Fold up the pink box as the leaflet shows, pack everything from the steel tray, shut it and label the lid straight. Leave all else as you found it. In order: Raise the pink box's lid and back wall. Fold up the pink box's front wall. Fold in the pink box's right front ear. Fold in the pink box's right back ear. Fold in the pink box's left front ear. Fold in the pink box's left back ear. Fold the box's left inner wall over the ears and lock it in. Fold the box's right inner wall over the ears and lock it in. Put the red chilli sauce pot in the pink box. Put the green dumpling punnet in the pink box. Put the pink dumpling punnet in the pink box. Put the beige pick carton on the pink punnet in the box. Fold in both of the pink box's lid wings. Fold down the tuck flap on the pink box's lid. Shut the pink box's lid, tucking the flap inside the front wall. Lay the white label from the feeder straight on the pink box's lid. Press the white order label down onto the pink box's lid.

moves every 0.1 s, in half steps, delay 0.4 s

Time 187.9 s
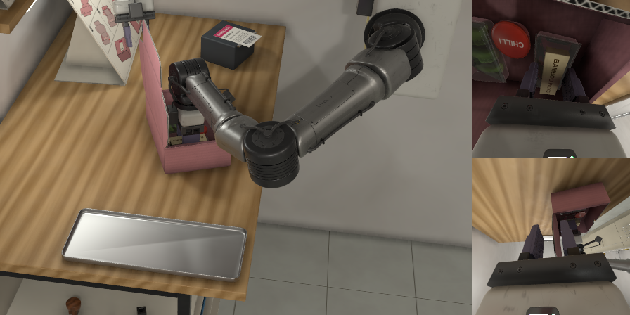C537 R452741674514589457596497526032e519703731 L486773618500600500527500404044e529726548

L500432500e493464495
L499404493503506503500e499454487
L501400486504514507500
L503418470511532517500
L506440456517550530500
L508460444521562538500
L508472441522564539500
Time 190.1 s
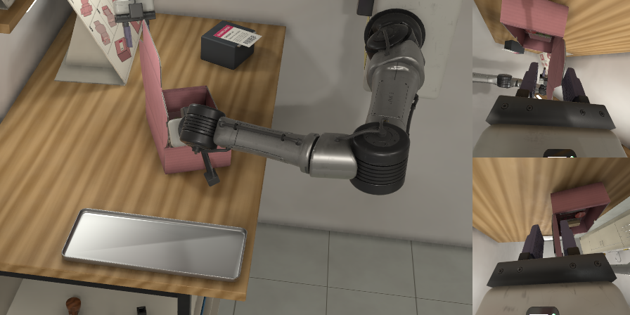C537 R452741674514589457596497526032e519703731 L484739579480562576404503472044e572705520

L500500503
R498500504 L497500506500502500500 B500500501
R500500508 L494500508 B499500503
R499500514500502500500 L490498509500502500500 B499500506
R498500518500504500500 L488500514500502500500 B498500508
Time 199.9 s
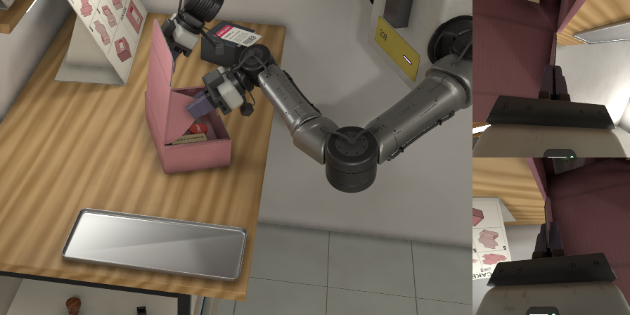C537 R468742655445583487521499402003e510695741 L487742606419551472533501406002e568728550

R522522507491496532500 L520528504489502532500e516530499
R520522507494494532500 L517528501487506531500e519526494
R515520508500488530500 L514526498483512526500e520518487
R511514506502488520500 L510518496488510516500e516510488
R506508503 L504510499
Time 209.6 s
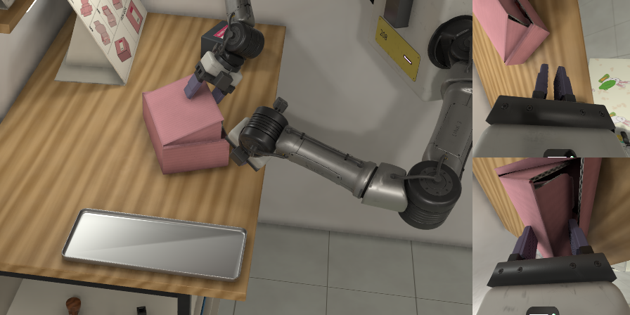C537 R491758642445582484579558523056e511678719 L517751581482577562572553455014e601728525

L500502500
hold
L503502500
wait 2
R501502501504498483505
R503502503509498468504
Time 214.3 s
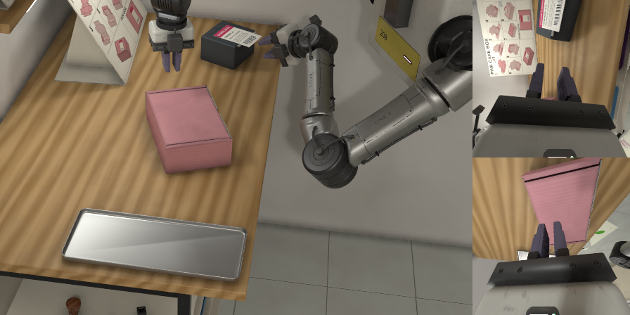C537 R475737643500600500596500528012e511677715 L532750698435545561540589478026e567763595

hold
L496506496
hold
L496502501
L488506511
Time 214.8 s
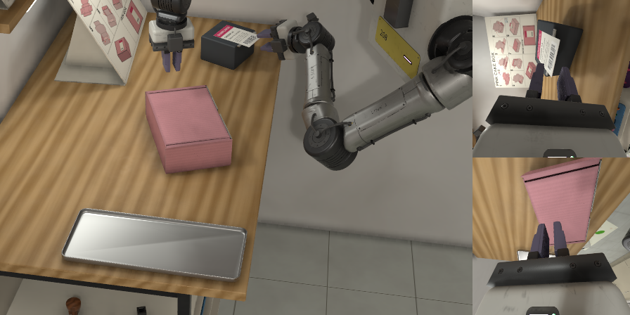C537 R475737643500600500596500528012e511677715 L532758721429537560533593481026e570767616

L478512517
L472516520
R500500500 L472512520
L479504516e492488512
L487492512
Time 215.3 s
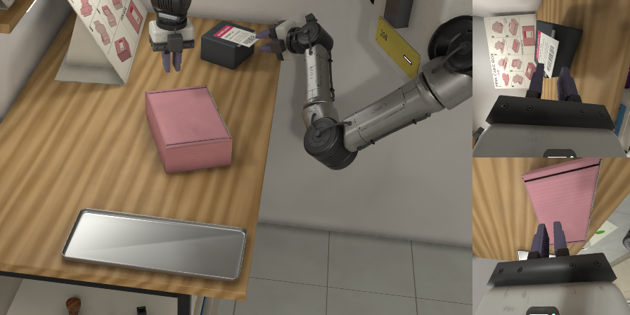C537 R475737643500600500596500528012e511677715 L531759722429537560533593481026e570767617

L493492507
hold
hold
hold
L499500499500500500474
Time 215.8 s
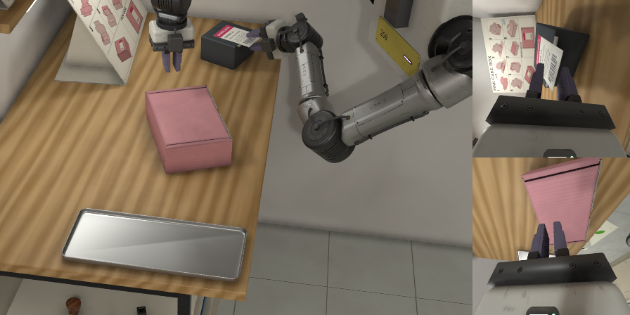C537 R475737643500600500596500528012e511677715 L525761727429537560533593481026e569765621

hold
L500500500
hold
hold
hold
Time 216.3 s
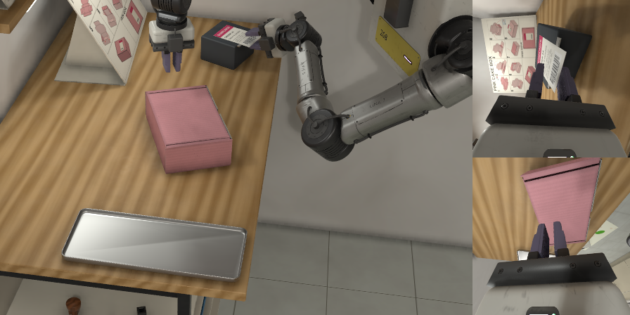C537 R475737643500600500596500528012e511677715 L524761727429537560533593481026e568765621

hold
hold
hold
L501504499
hold
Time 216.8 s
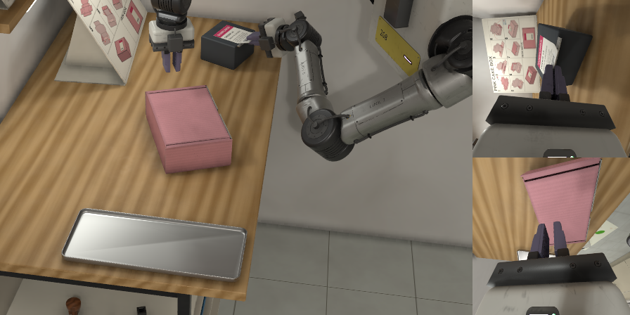C537 R475737643500600500596500528012e511677715 L524760727429537560533593482000e568765621

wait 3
L501492499500502503500
L503472497504502507500
L502454493507500510500e492492494
L498448483505496512500e489490491
L485452460504490510500e491496478
L471464426502480509500e498504459
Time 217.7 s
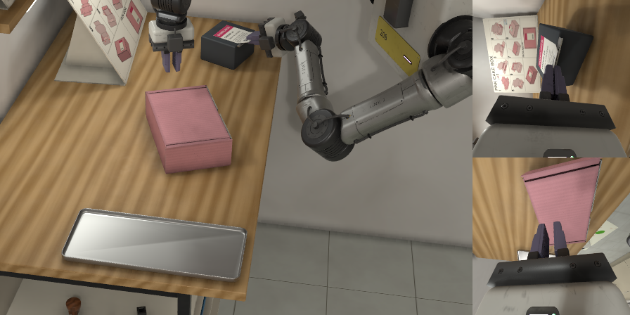C537 R475737643500600500596500528012e511677715 L524760727429536560532593482000e569765621

L463474401503472506500e502508446
L460478391501470504500e504506442
L460482391501470504500e504508442
L459486393501470504500e505508444
L461494395500470503500e510508445
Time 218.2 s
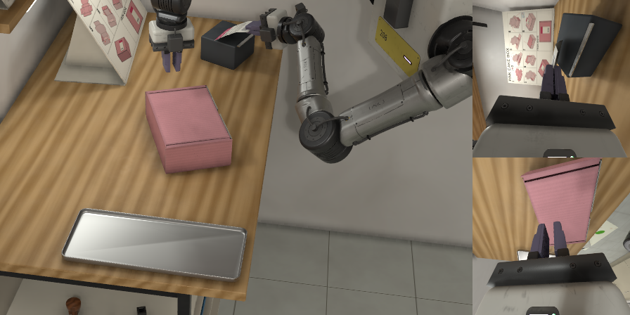C537 R475737643500600500596500528012e511677715 L521748718422527556524596488000e567764616

L461498398500472503500e512506448
L463504401500474503500e515508451
L465508402501474504500e516508453
L466510404500472506500e518508454
L466510404500472503500e527520467
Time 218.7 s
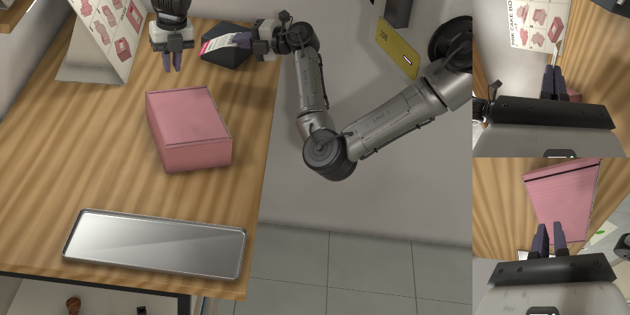C537 R475737643500600500596500528012e511677715 L511744690409523534523597495000e568766601

L466510404500474503500e535528476
L468512402500474503500e531522474
L468512402500474503500e521508467
L466510401501474504500e514500465
L474506424501478504500e511500474
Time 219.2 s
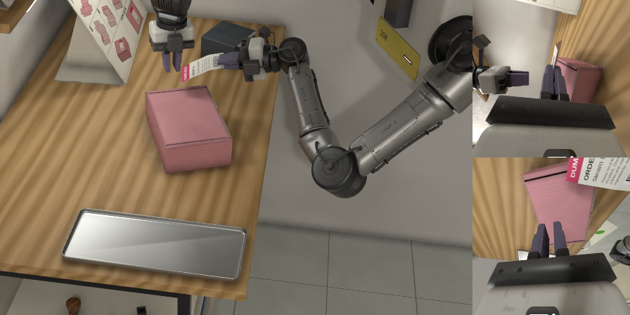C537 R475737643500600500596500528012e511677715 L502745664403520511520598500000e573768589

L488504463
hold
hold
hold
hold
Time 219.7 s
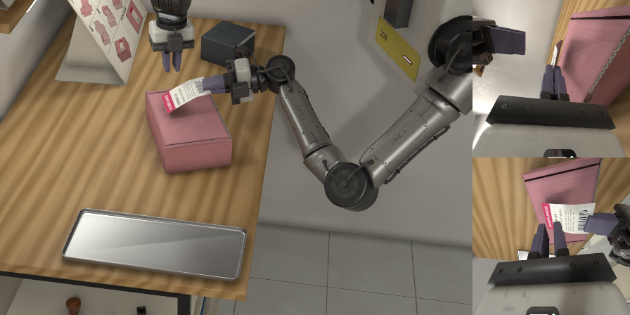C537 R475737643500600500596500528012e511677715 L493748640402517489517598505000e579771581

R499516487 L500510500500500497500
R497532476 L500520500500500494500
R499540469 L500524497502500493500
R497538470 L500524497502500493500
R497538470 L500524500502500493500
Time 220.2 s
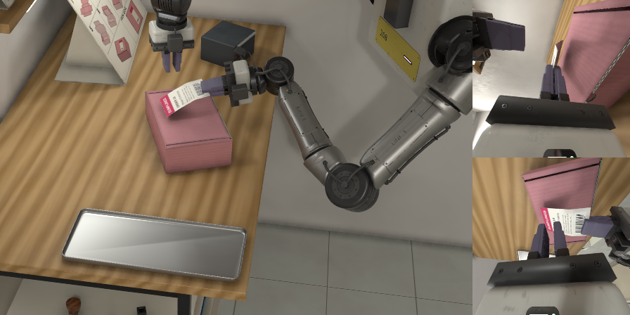C537 R475737643500600500596500528012e511677715 L493748639402517488517598505000e579771581

R497538476 L500522500503500494500e512514510
R501540483 L500518500502500496500e516518515
R503540494 L500516500500500494500e515516516
R503540500 L501512501502500496500
R501536501 L501510501502500496500
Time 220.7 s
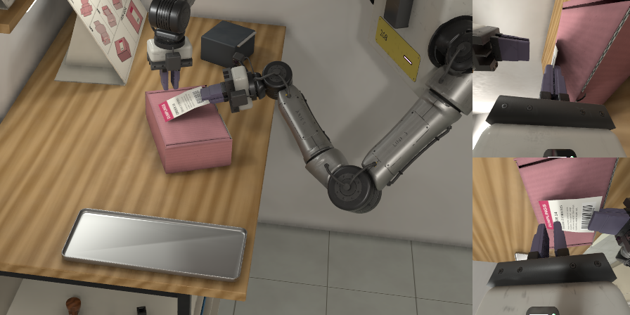C537 R474746636500600500596500528012e510684707 L493754639403523488522597506000e581773581

R503534500e499512496 L500506500
R503532500
R500530500
R500528500
R500518500
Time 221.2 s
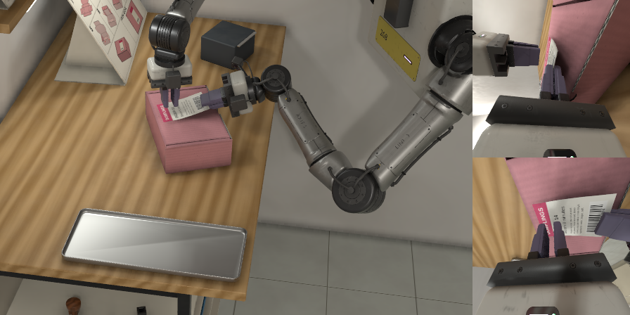C537 R474755634500600500596500528012e509689705 L493758639404527488526596508000e584776584

hold
hold
L501498501500500500514
L501496501
hold
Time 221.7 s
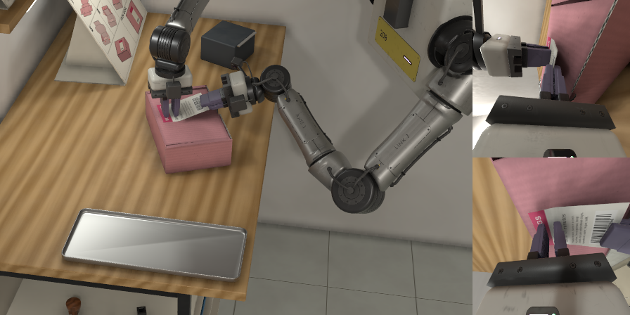C537 R475762634500600500596500528013e509692704 L493758639405527488527596508000e583776584

L504498502
L520494501
L537486499
L545476484e514502479
R504508502 L544466465e513494464
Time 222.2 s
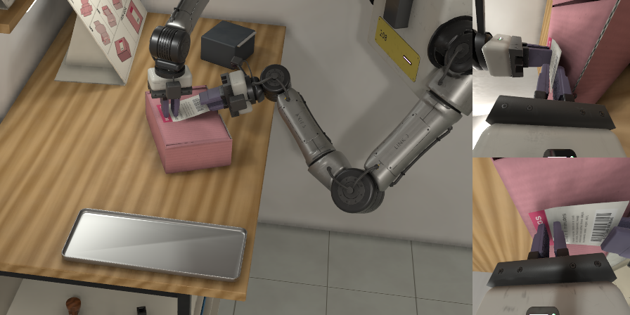C537 R474762634500600500596500528012e509692704 L493758639405527488527596508014e583776585

R511492503 L541454447e513490452
R524478508 L538450435e515488445
R538480512 L539448430e517484441
R545496513 L537448428e517480441
R534518510 L536448429e517478441
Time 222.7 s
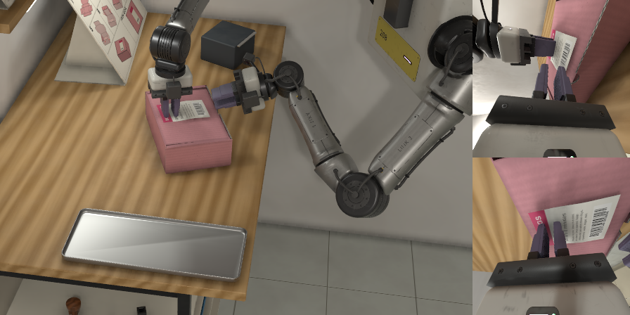C537 R475762634499600500596501528013e509692704 L501753636405527488527596508014e586777581

R518528505 L536450429e518476440
R507522502 L536448429e520474439
R504506502 L534452434e519472444
R511490503 L523470457
R522474507
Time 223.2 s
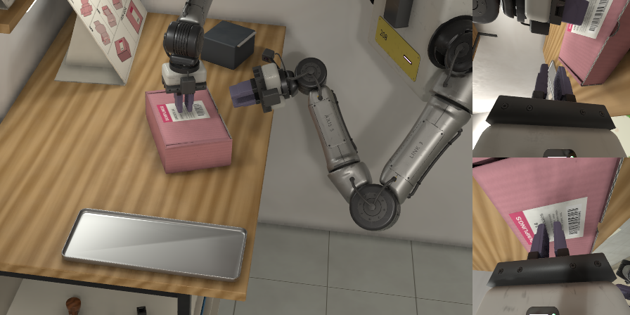C537 R483761636499600500596501528012e509688709 L511739618405527489527596508014e590772565

R536478513
R543496518e502480517
R535518511
R520528504
R508524500
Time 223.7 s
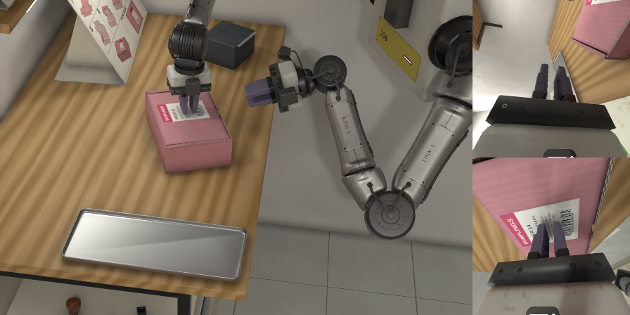C537 R486760637500600500596500528012e509687711 L518730605405528489527596508014e594767554

hold
hold
hold
R501466501501498499540 L501500499500500500540
R500428506501498499540 L500500500500500500540
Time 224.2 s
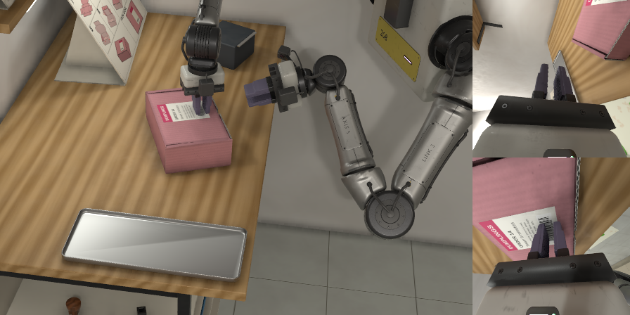C537 R493763639499600500596501528012e509686713 L518730605405527488527596508014e594767555

R495406524500500500540e511448536 L500500500500500500540
R492412551500500500540e514446557 L499500501500500500540
R489422577500500500534e516454580 L501500501500500500540
R490432593e518466594 L501500501500500500535
R491436600e524472600
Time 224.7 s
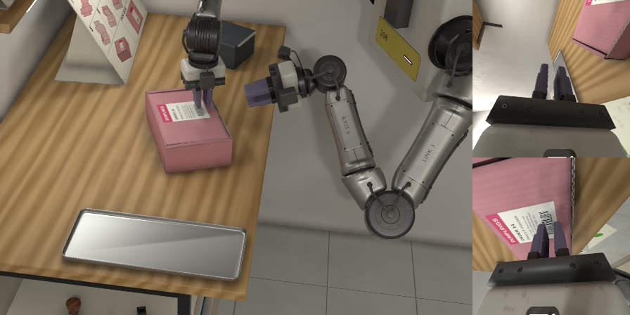C537 R493756640500600500596500529017e510682715 L518730605405527488527596508014e594767555

R490440596e527478592
R493464561e519488556
R498488521
hold
hold
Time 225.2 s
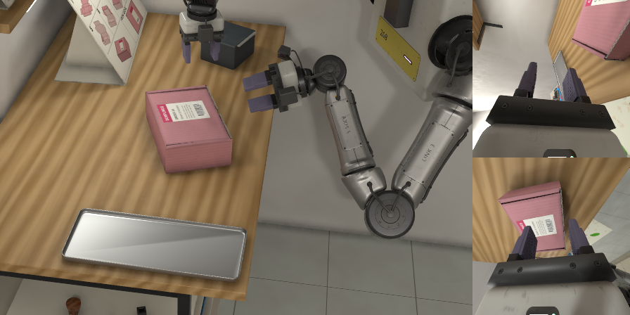C537 R491736659499600500596501528060e514671736 L518730605405527489527596508052e594767555

hold
R499500501
hold
hold
hold
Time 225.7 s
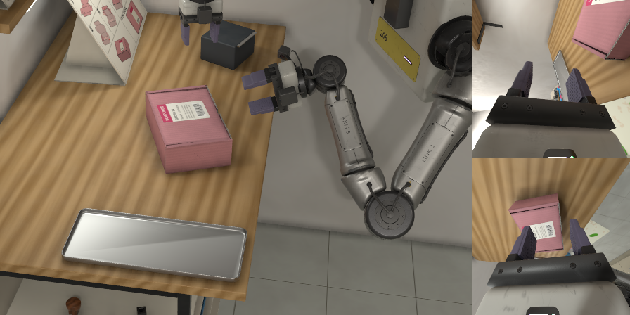C537 R490731667500600500596500528060e517670743 L518730605405527488527596508060e594767555

hold
hold
hold
hold
hold
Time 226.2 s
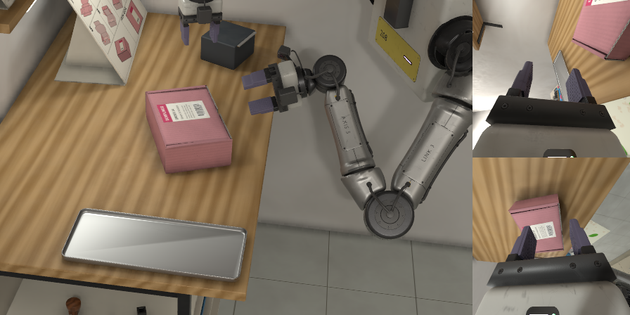C537 R490731667500600500596500528060e517670743 L518730605405527488527596508060e594767555

hold
hold
hold
hold
hold
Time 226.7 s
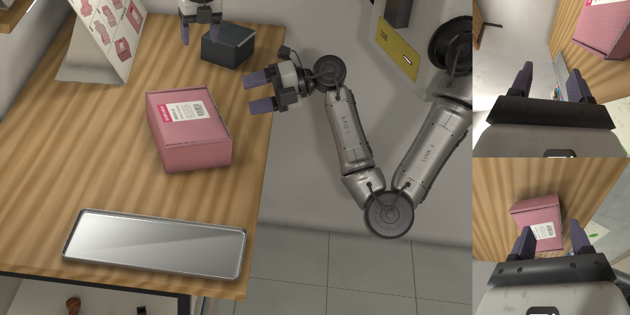C537 R490731667500600500596500528060e517670743 L518730605405527488527596508060e594767555

done
